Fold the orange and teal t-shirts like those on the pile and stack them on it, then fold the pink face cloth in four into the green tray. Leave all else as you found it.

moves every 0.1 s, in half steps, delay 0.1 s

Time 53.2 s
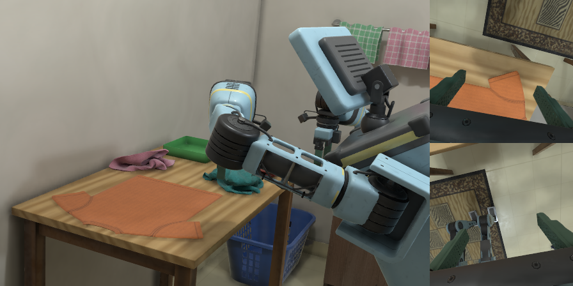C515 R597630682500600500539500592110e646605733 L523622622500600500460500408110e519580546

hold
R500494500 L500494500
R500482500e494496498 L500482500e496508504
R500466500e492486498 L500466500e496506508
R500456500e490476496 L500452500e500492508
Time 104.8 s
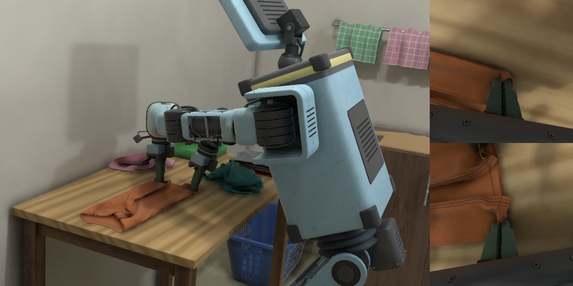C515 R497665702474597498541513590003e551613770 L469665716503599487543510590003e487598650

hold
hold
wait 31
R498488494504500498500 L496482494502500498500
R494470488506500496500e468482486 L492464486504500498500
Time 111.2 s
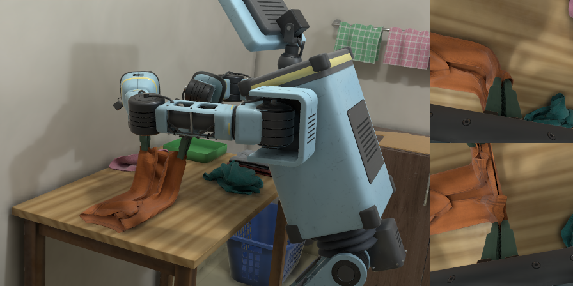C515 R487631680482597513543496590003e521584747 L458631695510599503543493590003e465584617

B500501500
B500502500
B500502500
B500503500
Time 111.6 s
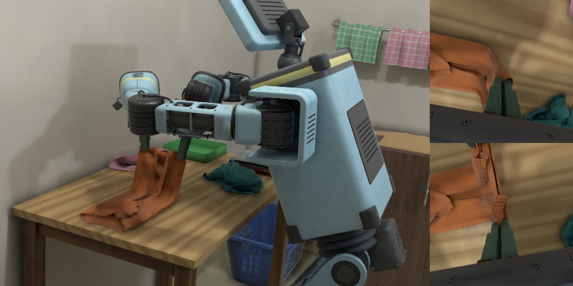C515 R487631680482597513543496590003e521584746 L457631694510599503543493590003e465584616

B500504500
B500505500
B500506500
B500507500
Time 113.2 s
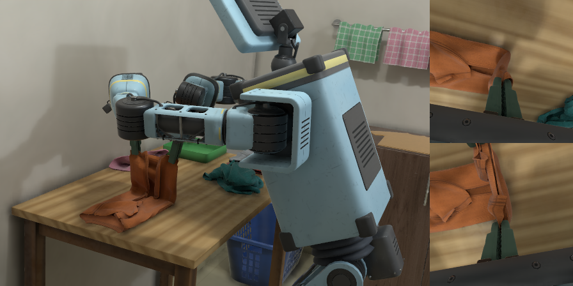C515 R481631666482597513543496590003e515584733 L452631680510599503543493590003e459584603

B500510500
B500510500
B500510500
B500510500
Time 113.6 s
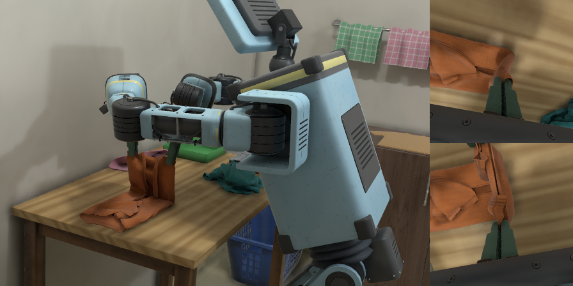C515 R479631662482597513543496590003e514584729 L450631676510599503543493590003e457584599

B500509500
B500508500
B500508500
B499507500
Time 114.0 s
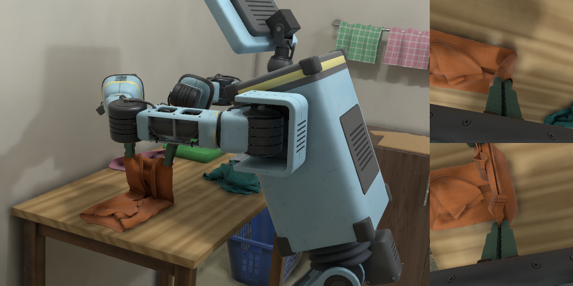C515 R478631659482597513543496590003e512584725 L448631673510599503543493590003e456584595

B499506500
B500506500
B500505500
B500504500
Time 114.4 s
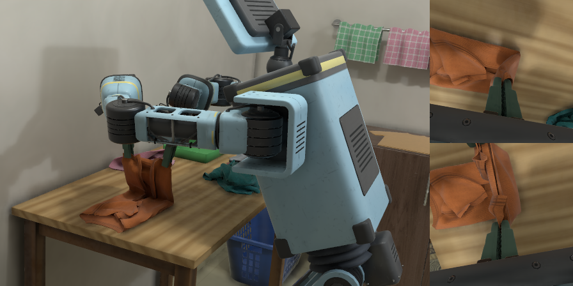C515 R477631656482597514543496590003e511584723 L448631670510599503543493590003e455584593

hold
B500502500
hold
hold
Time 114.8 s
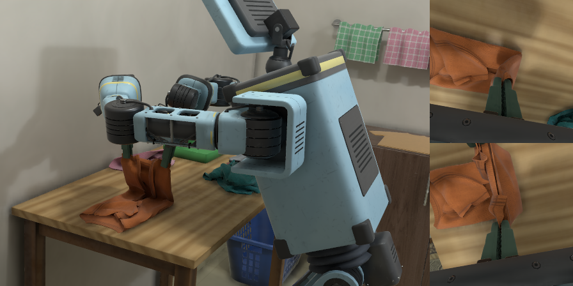C515 R476631656482597513543496590003e511584722 L447631670510599503543493590003e455584592

hold
hold
hold
hold
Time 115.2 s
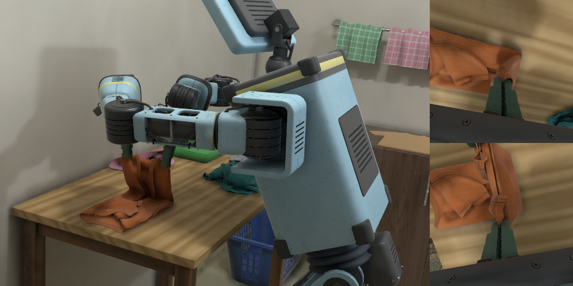C515 R476631655482597513543496590003e511584722 L447631670510599503543493590003e455584592

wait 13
B500500501
B499500511
B499499528
B498498545
B498498554
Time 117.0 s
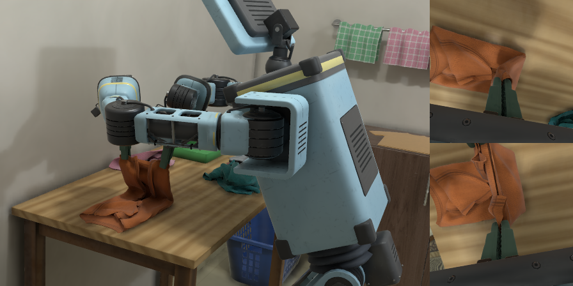C515 R475631650481597512538496592003e504584717 L445631663510599503538493592003e458584583

B497499553
B498499542
B499499524
hold
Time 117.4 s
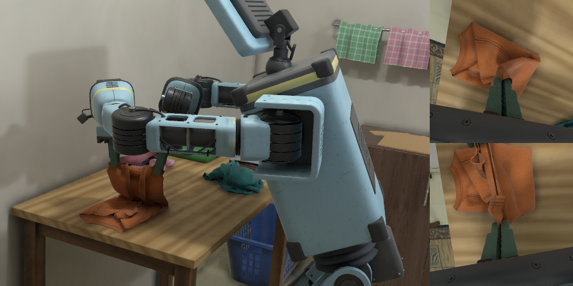C515 R473631636479597510525495597003e493584707 L441631644510599505524493597003e464584569

hold
hold
hold
hold
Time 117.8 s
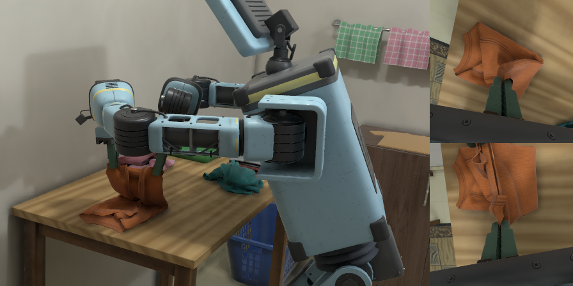C515 R473631636479597510525496597003e493584708 L441631644510599505524493597003e464584569

R488512488502506502500 L490512494506506496500
R474522476506512504500 L480524488510510494500
R468526470508514504500 L474528484514512492500
R470526470506512504500 L474526486514512492500
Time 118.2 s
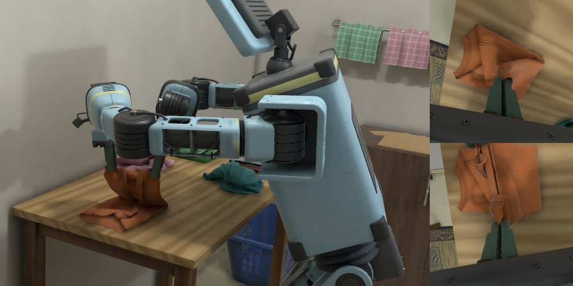C515 R469634632478597514530494595003e492586701 L439634642513599509529488595003e464588567

R470526472506512504500 L476526486514512492500
R472526472506514504500 L476528486514512492500
R470526472506514506500 L476528484514512492500
R472526472506512504500 L476528484512512494500
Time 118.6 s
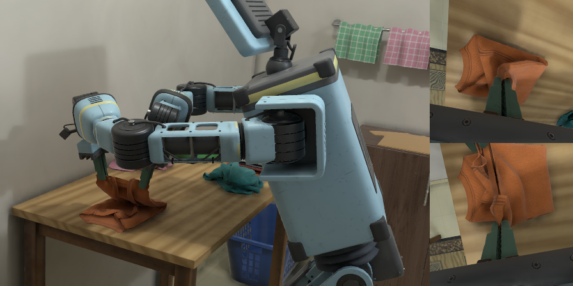C515 R463640626477595520540490591003e490588690 L433640639521596518536476590003e465592565

R480526478506508502500 L482526486512508494500
R488526484506504500500 L490526488510502496500
R492526486 L492526488510498496500
R492526486504500498500 L492526488510498496500
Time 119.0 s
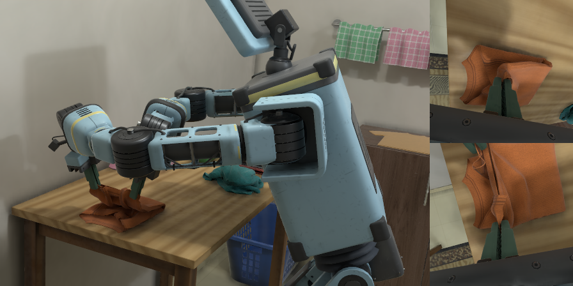C515 R459645622478594526545487588003e491590682 L430646636525594525539467586003e465596562

R492528486504500498500 L492528486510500496500
R492526486504500498500 L492526486510500496500
R494524492e502506480 L494526490508500496500
R496522494504500500500e502502482 L496522494506500496500
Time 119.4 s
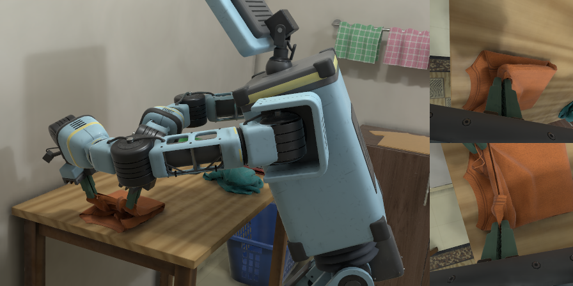C515 R457651619479594528545484588003e491593677 L428652633528591532537459583003e466600560

R496522496 L498522496506500498500
R496522494502500498500 L496522494506498498500
R496522494502502498500 L496520494506498498500
R496520494 L498520496506500498500
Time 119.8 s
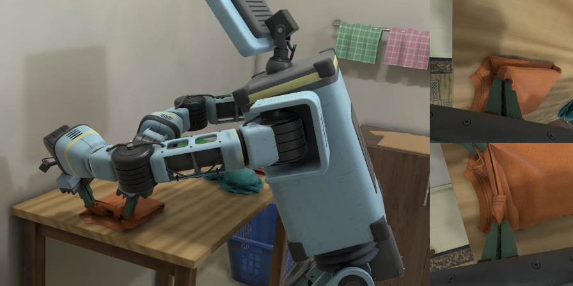C515 R456656617480593530545482588003e492595674 L427656632530588536536455582003e467603559

R498512496502500500500 L498512496504500498500
L500504498
hold
hold
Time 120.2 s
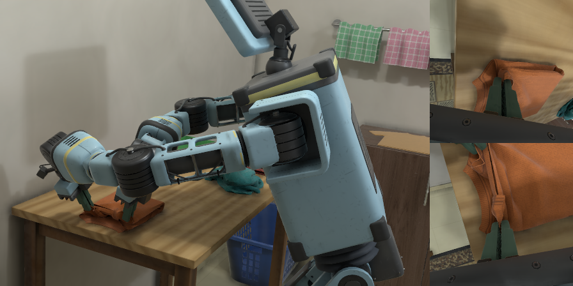C515 R456658617480593531545481587003e492596672 L427659632531587538535452581003e467605559

hold
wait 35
R500500500500500500510 L498500500500500500510
R498500498498500500511 L498500498500500500512
L498498496
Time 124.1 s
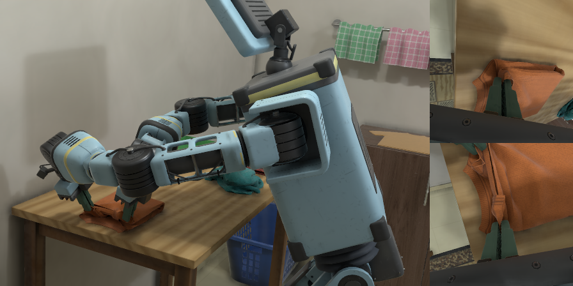C515 R455658616480593530545481587014e492596672 L427659632531587538535453581015e467604559

R498500498496500502508 L498498494500500500507
R500498496
R500496496496500502506 L498498494498500500506
R498486490492498504500 L494488486494500502500
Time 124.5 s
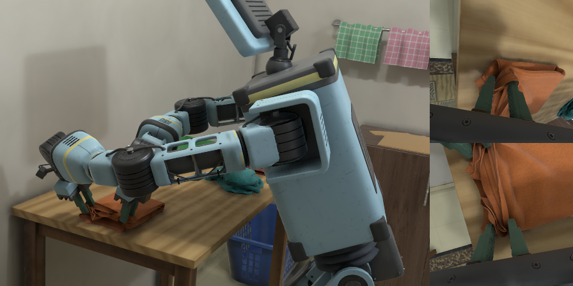C515 R455658616479594528545484588028e492596673 L426658630531588537535453581028e467604559

R494476484488498506506 L490476476490502504506
R494470480486498506500 L488470474488502506500
R498468484486498504504 L490470476486500506504
R506464506488498502500 L500464498480500510500
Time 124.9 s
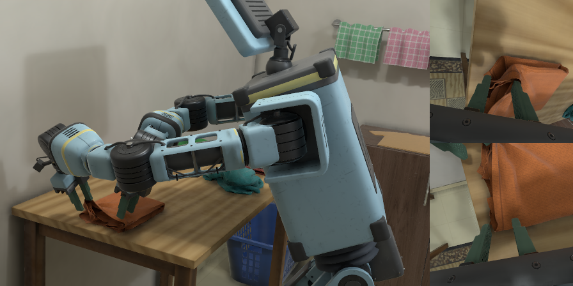C515 R455652612475595518544494590038e492594676 L424653625528592529538462584038e466599557

R516458528492498498504e494478552 L512456524474502516504
R520456540494500496500 L516452538472502518500
R520456540494500496504 L516452536470502518504
R522456538492500496500 L516454534470502518500
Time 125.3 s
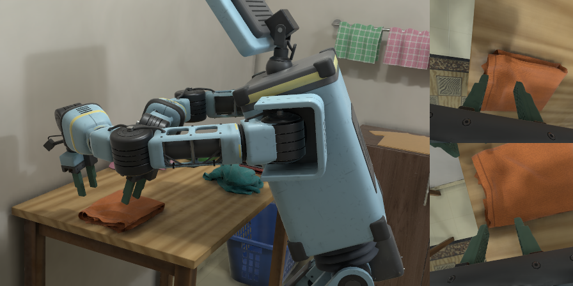C515 R458642619476596513543499590046e491590688 L427643631516598509542485589046e464591564

R520458536494500496500 L516454532474502516500
R512474524 L510470522484500510500
hold
hold
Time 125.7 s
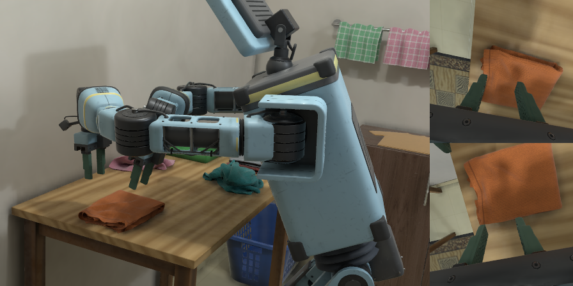C515 R461637625478597510543501590046e491588695 L429637636507600497543500590046e464585571

R498500498500500500500
R502502504 L504502504
R510510524 L514512526498500500500
R520522544498498502500 L522522548496500500500
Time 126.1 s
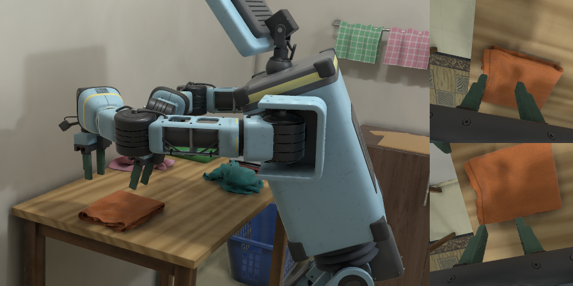C515 R462637626477597510543501590046e491588697 L430638638508600496543500590046e465586572

R524526556496498502500e514512566 L526526560496498502500
R524526558496498502500e518510564 L528526560496498502500
R522524554498498502500e520512562 L528528558496498502500
R522524554498498502500e524514560 L526526558
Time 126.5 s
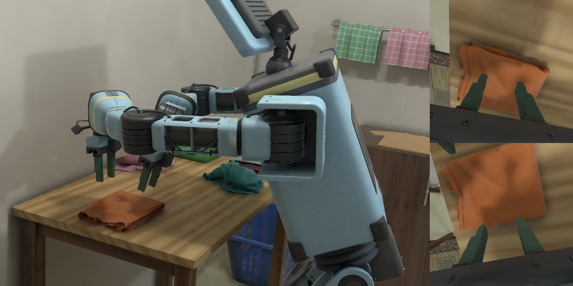C515 R467643638475597507541504591046e495591711 L436643650507600493542503591046e467588585

R524526556498498502500e526514560 L528528558498498502500
R524524556498498502500 L526524558496498502500
R524528554 L528528558496498502500
R520522550498500502500 L526524554498498502500
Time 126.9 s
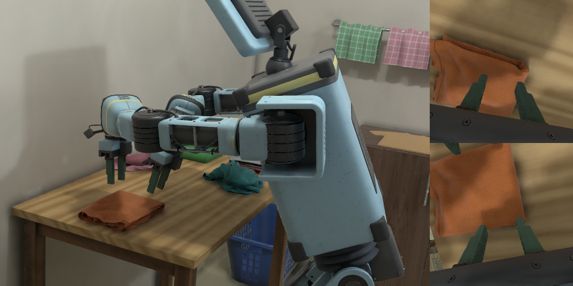C515 R472649650474596505540506591046e501594724 L442649663506599491540506591046e473590599

R514514532 L516516532
L506506510
L500500500500500500500
hold
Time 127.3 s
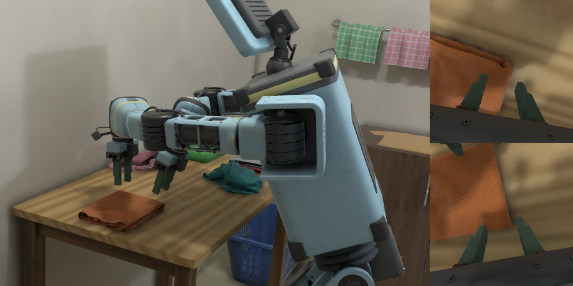C515 R474650654473596504540507591046e504596728 L444651667505599490540507592046e476591603

hold
hold
hold
R498512498 L500514498
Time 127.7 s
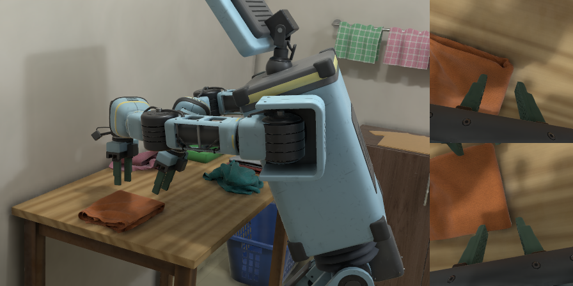C515 R474650655473596504540507591046e504596728 L444651667505599490540507592046e476591604

R498526498 L502526498498500500500
R500532500500498502500 L502532498
R500530500 L504530498498500500500
R500530498498500502500 L504530498
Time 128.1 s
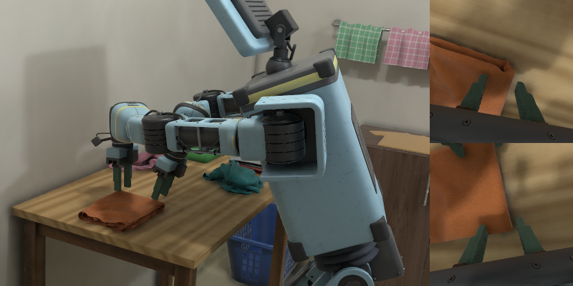C515 R473656654472596504539507592046e505599728 L445657667505599489540508591046e477594604

R498530496e502510498 L504530498498500498500
R498530498 L504530498
R498526498500500502500 L504526498
R500518500 L502518498
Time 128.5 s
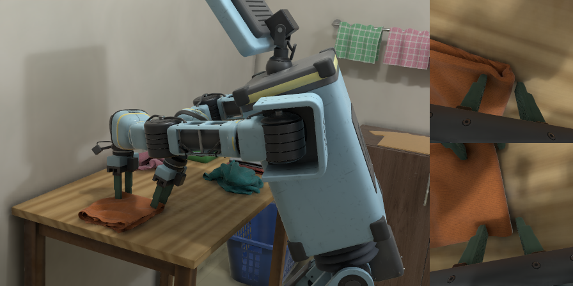C515 R473663654472596504540508591046e505602727 L446663667506599488540508591046e478597606

hold
hold
R500504500 L500504500
R500506500 L500506500
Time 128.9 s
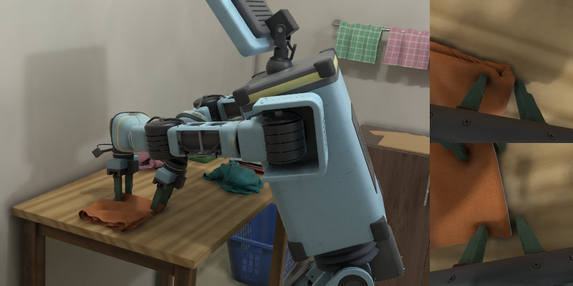C515 R473664654471596504540509591046e505602727 L446664666506599488540508591046e479597606

hold
hold
R500504500 L500504500
R500506500 L500506500
hold
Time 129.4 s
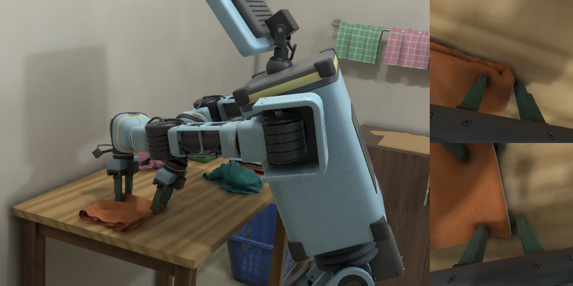C515 R473664654471596503540509591046e506603727 L446665666506599488540509591046e479598606

hold
R500506502 L500506500
R500508500
L500506500
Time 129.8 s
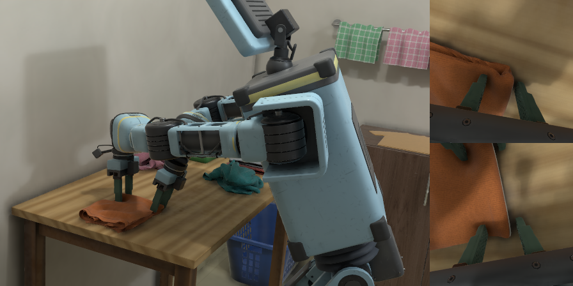C515 R473664653471596503540509591046e506603727 L446665666506599488540509591046e479598606

hold
R500506502
hold
R500506502500500498497 L500506500500500500497
R500506500 L498506498
R500506500502500498495 L498506498500500498495
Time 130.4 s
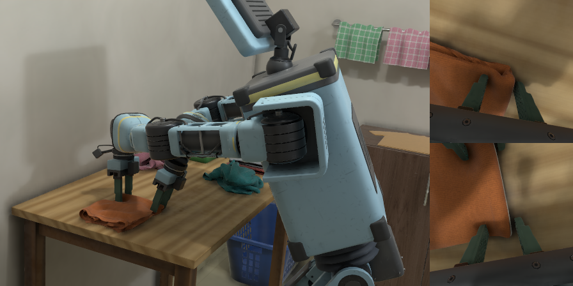C515 R473664653471596502540510591043e506603728 L445665666505599487540510591043e479598606

R500506500
R498508500502500498495 L500506500502500498493
L500506498
R500508500502500498493 L500508498502500500496
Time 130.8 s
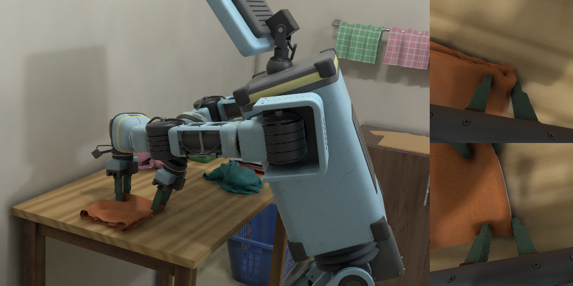C515 R472664653471596502540510591034e505603727 L445665666506599487540509591032e479598606

R498508500
R498510500502500498496 L500508498502500498494
L498508498
R500510502502502498493 L498508498500500498494
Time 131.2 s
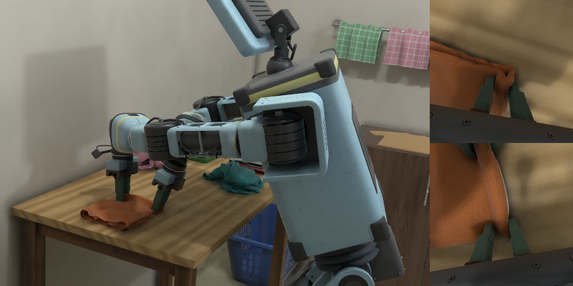C515 R472664652471596502539510591024e505603726 L445665665506599488540509591024e478598605

R500510500
R498510500502500498495 L500510498502500500494
hold
R500510500502500498492 L498510498500500500492
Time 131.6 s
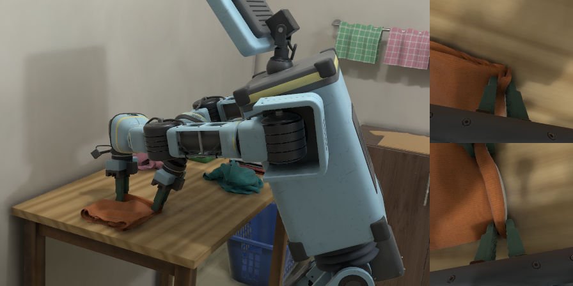C515 R472664651471596503540510591016e505603726 L445665664506599488540509591015e478598604

R500510500502500498492 L498510498500500498492
R500512502502500498495 L500510500500500498495
R500512504502500498495
hold
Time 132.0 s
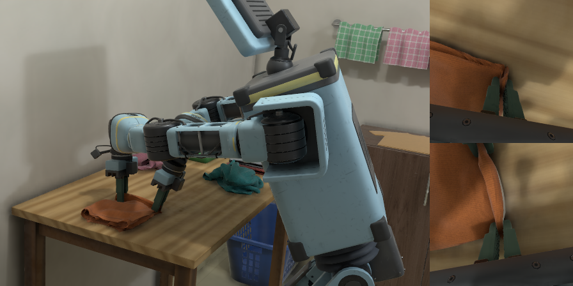C515 R472664651471596503540510591008e505603725 L445665664506599487540509591008e478598604

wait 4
R500496500 L496494494502500498500
R498480496504500496500 L494480490504500496500
R496470492504500494500 L494470488
R496464492504500496500e484472486 L496464490504500498500
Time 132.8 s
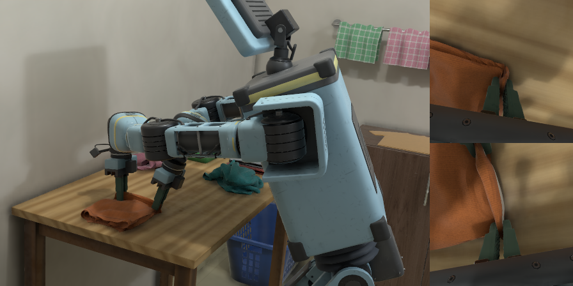C515 R471661651472596504540507591007e503602724 L444662663508599489540507591008e475596601

R496462492504500496500 L496462490506500496500
R496462490504500496500 L494462490
R494460486504500496500 L492460486502498496500
R492456482 L492456482502498498500
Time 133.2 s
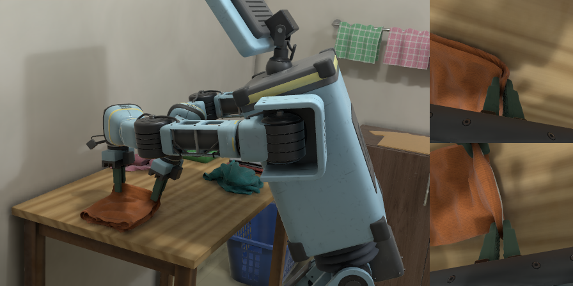C515 R471653649475597507540504592007e500596720 L443654661510599492540504591008e472592596

R490454480502500498500 L492454478502500498500
R492456478 L492456478
R490456478502500498500 L490456480502500498500
R490456478 L490454480502500498500
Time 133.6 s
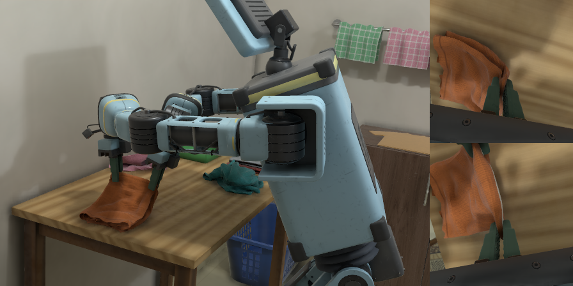C515 R469643644476597509540502592007e497591715 L441644656511599493540502592008e469588590

R490454480502500498500e488470478 L490454478502500496500
R490454478e488468476 L490454478
R488452474500500498500e488470472 L488452476
R486450470 L488450472500500498500
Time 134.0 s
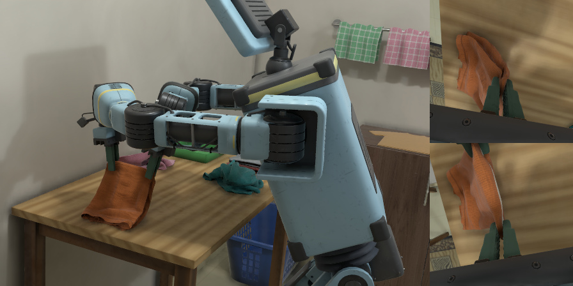C515 R467633639477597510540500592007e494585710 L439633651513599494540500592008e467583585

R484446470500500498500 L486448468
R486448470 L486446468
R486446468e494446468 L486446470500500498500e496462480
R486446470498500498500e496438470 L486448470e496458482
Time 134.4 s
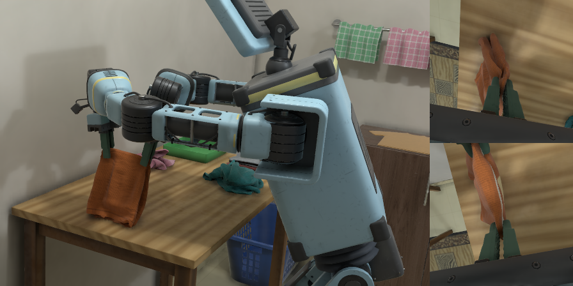C515 R464621633479597510540500592007e492577702 L436622645513599494540500592008e466576580

R486446480500496498500 L486448474502496496500e500460482
R488450488504490496500 L486450478504490494500e502460484
R490448492506488496500e502458478 L484446482506488496500
R490452496506488496500e506446482 L488452484506488496500
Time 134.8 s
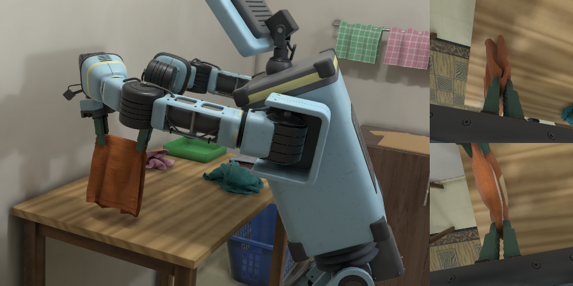C515 R461610629481598510535497593007e492567697 L433610639517599497536497593008e466567577

R490468512506482498500e508462504 L494468494504482498500
R490484530506476500500 L498482508504474500500
R490492542506472502500 L500492516506472502500
R490492542506472502500 L500494516506472502500
